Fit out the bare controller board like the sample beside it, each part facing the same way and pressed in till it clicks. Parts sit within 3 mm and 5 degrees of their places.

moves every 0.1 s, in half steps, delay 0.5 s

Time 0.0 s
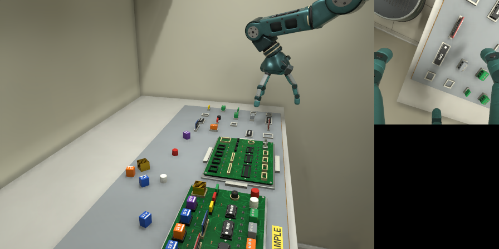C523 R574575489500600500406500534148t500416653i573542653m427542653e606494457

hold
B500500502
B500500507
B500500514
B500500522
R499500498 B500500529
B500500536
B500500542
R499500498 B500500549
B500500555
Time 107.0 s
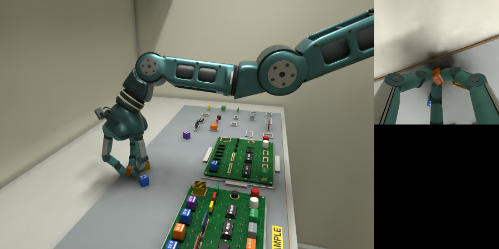C523 R465589396500600500592500540016t500484651i514508652m486508652e546530393

R498452501e498448501
R502454499e500452500
R500464500e500462500
R500480500e500478500
R500496500e500494500
hold
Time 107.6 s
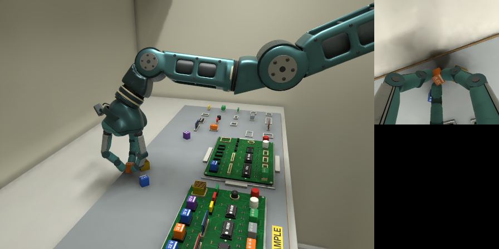C523 R464584396500600500592500540016t500484651i514508652m486508652e546523393

hold
hold
R505490501500488500500
R510484501500474500500
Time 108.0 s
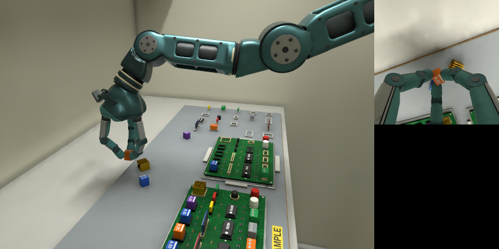C523 R465578396500600500592500540016t500484651i514508652m486508652e546518393

R516482504500456500500
R520484507500442500500
R522486510501430502500
R522488510500426504500
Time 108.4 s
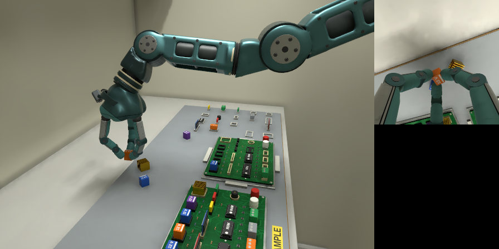C523 R465578396500600500591500541016t500484651i514508652m486508652e546518393

R522492510501424506500
R521492511505424509500
R518494510508424509500
R518496510509424511500
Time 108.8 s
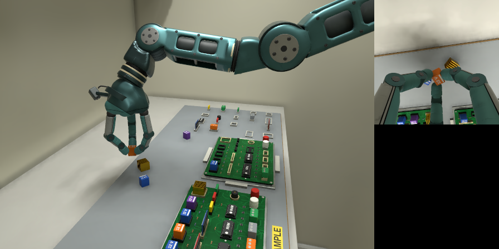C523 R468575397499600501573500569016t500484651i514508652m486508652e546517397

R514496512512424512500
R513498513514424512500
R508496514514426512500
R506498515517426513500
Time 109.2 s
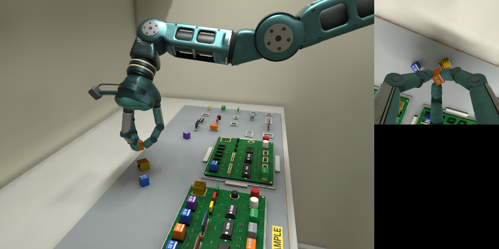C523 R472573399494600501534501594016t500484651i514508652m486508652e545514399

R503500517519426512500
R500502516523426512500
R496500516524426509500
R494504517526428508500
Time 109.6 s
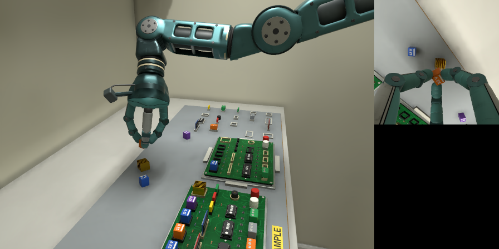C523 R475573402483598504475492596016t500484651i514508652m486508652e544510401

R494502517526428505500
R497504518527428502500
R501500518526426496500
R506498518525426492500
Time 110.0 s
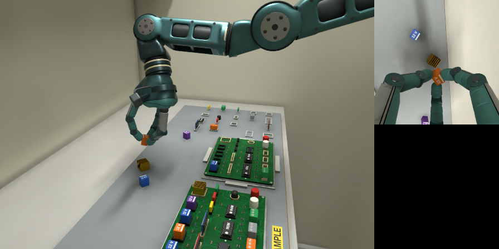C523 R475573405472596506432475569016t500484651i514508652m486508652e543509399

R511496514523428488500
R515500514521428485500
R519500512519428482500
R522500510518428480500
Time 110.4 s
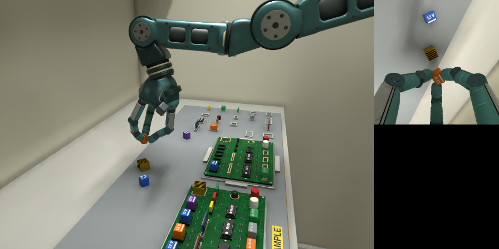C523 R474573409466594507411465528016t500484651i514508652m486508652e542508397

R530502508515428479500
R538502505513426478500
R548504499510426478500
R559504493508426479500
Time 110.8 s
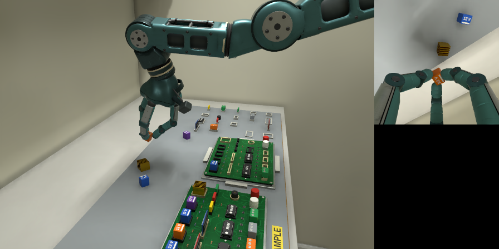C523 R476573412470595505408472474016t500484651i514508652m486508652e542509394

R576506487507426480500
R589506482504424484500
R602510479501424486500
R605514477500424488500
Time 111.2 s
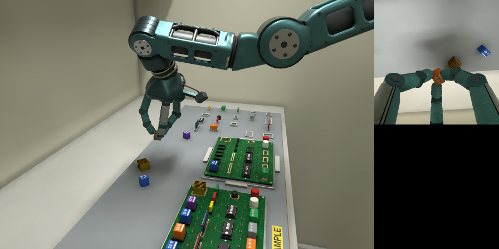C523 R482573414482598503430489429016t500484651i514508652m486508652e546518391

R592524482501434490500
R569536487501448495500
R536542495499470498500
R512538497
